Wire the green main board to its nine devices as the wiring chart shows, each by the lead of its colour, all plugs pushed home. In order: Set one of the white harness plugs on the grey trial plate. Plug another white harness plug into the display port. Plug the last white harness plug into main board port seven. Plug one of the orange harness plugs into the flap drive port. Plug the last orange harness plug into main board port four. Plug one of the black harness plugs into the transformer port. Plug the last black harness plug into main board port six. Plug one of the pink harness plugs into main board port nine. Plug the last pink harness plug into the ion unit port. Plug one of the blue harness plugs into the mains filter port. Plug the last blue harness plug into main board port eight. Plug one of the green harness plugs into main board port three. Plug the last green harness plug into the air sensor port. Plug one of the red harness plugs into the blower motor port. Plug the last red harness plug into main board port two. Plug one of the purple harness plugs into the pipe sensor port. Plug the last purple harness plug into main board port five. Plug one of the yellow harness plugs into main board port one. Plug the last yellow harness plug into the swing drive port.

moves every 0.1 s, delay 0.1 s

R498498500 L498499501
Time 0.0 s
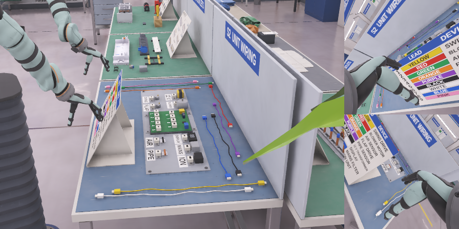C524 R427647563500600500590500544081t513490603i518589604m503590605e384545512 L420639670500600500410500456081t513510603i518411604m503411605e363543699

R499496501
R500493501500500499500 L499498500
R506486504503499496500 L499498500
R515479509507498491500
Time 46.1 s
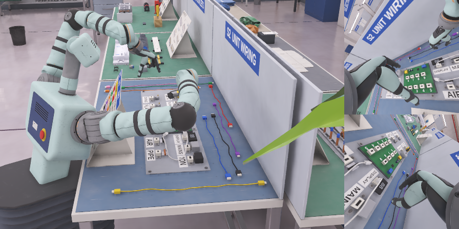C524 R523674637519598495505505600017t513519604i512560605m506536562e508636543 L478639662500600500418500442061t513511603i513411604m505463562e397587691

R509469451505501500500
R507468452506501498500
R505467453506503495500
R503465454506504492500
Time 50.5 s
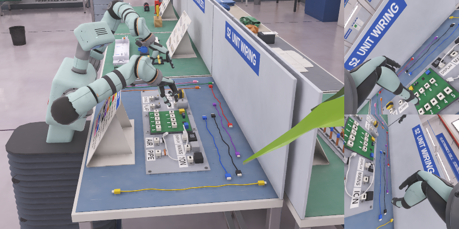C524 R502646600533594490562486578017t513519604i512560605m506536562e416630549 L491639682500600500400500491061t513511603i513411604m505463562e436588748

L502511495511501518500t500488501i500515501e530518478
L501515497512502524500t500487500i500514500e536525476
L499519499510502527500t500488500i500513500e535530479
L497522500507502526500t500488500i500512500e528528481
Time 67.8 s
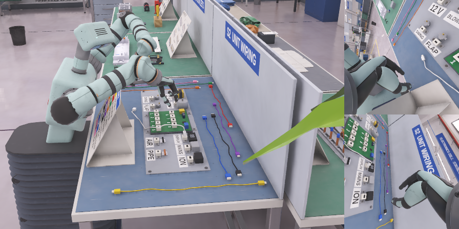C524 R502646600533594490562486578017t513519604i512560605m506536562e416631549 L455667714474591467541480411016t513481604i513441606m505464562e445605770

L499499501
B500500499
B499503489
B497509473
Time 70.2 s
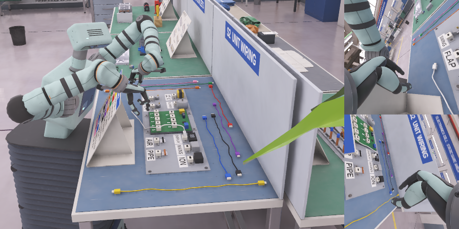C524 R476646581530594482579486560017t513519604i512560605m506536562e379631553 L455673711473596504567522429016t513481604i513441606m505464562e467607754

L488526518522484487500
L490525514523488483500
L491523511524491481500
L493523509524493480500
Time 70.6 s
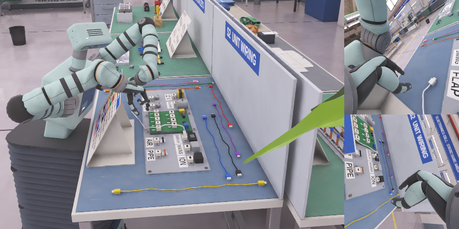C524 R476646581530594482579486559017t513519604i512560605m506536562e379631553 L451685719489594532586525456016t513481604i513441606m505464562e469609752

L494523508523493480500
L495525508522494479500
L496526508521495480500
L498524508516496484500
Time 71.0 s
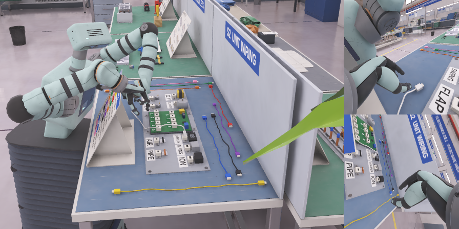C524 R476646581530594482579486559017t513519604i512560605m506536562e379631553 L449696723511576564595510471016t513481604i513441606m505464562e473612736

L499520507511498489500e505515475
L499512505505499494500
L499504502501499498500
hold
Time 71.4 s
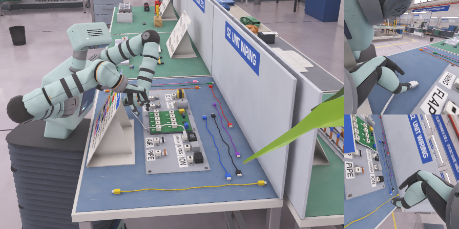C524 R476646581530594482579486560017t513519604i512560605m506536562e379631553 L450703725519564574597501475016t513481604i513441606m505464562e476618725

L499499501500500500500
hold
hold
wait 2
L501506507
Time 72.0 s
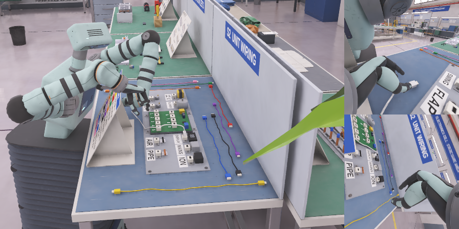C524 R476646581530594482579486559017t513519604i512560605m506536562e379631553 L450703725519564575597501475016t513481604i513441606m505464562e476619725

L502513513
L503515514
L502515513
L501512510
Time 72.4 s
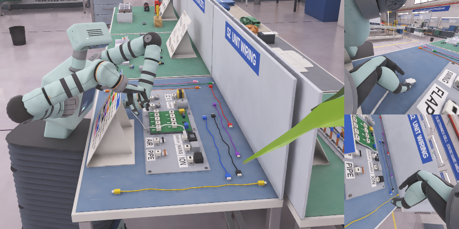C524 R476646581530594482579486560017t513519604i512560605m506536562e379631553 L451708729518564575597501475016t513481604i513441606m505464562e478622727

L500508507
L500503504
hold
hold
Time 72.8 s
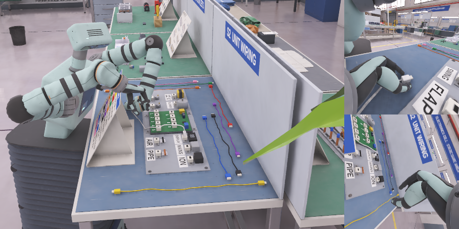C524 R475646581530594482579486559017t513519604i512560605m506536562e379631553 L451712732518564575597501475016t513481604i513441606m505464562e479625727

hold
Lt499495501i500506500
hold
Lt499495500i500507500
Lt499493499i500508499
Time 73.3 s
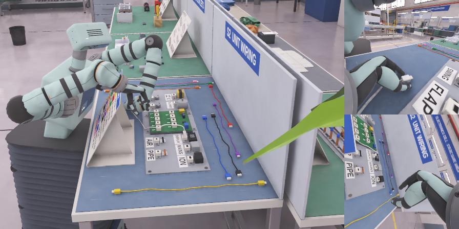C524 R475646581530594482579486560017t513519604i512560605m506536562e379631553 L451712732519564575597501475013t514479605i513443606m505464562e479625727

Lt499492499i501508499
Li501508499
Lt499495500i501507500
Lt499497499i500505499
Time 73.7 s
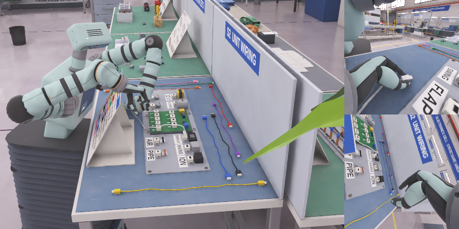C524 R475646581530594482579486560017t513519604i512560605m506536562e379631553 L451712732518564575597501475005t514474605i514448606m505463562e479625727

Lt499493497i501509496m500500498
Lt500488496i502513495m500500497
Lt500488496
Lm500500497
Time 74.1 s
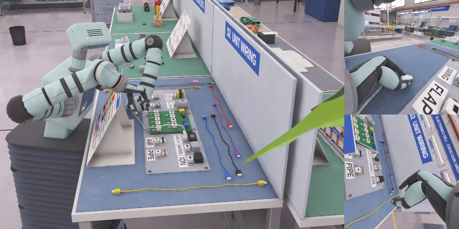C524 R475646581530594482579486560017t513519604i512560605m506536562e379631553 L451712732519564575597501475005t514474604i514450605m505463561e479625727

Li501512496
Lm500500497
hold
L500492501499501501500
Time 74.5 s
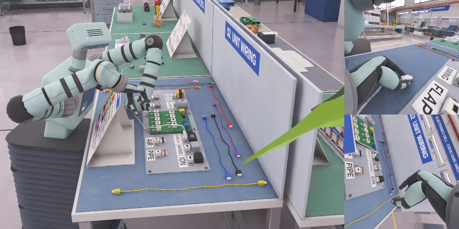C524 R475646581530594482579486560017t513519604i512560605m506536562e379631553 L451712732519564575597501475004t514473604i514450606m505463557e479625727

L500478500497501502500m500500498
L502463497492502504500t500492498i501508497m500500498
L505451494485506508500t500493498i501507498m500500498
L508449492479509511500t500491498i501508497m500499498e476464548
